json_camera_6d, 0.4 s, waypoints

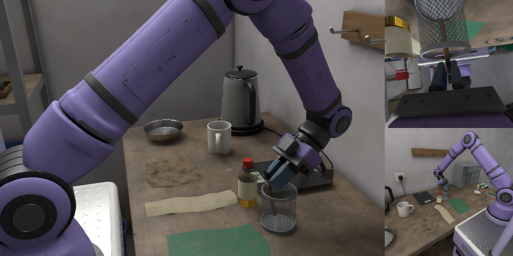R 187 117 844, -66 75 1, 39 35 -85, 13. Camera 576, -4 -92 -39
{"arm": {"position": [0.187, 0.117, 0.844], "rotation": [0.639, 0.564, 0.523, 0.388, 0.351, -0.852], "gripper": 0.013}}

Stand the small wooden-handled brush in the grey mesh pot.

{"arm": {"position": [0.188, 0.134, 0.851], "rotation": [0.646, 0.554, 0.525, 0.388, 0.354, -0.851], "gripper": 0.000}}
